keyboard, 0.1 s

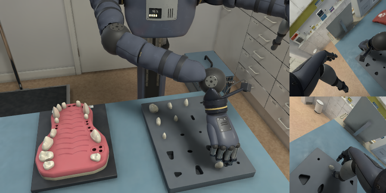R 234 607 486, 0 100 0, 28 0 -96, 20, tips 14 23 125, 15 71 125, 6 44 74, -10 40 66, -21 39 59. L 382 358 621, 0 100 0, -8 0 100, 96, tips 15 12 123, 21 -106 124, 4 -106 125, -13 -107 122, -28 -104 102. Base. Camera 682, 1 63 78, 100 -2 0

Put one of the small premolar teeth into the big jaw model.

R> f4 x7 thumb 0 3 0 index 0 -2 0
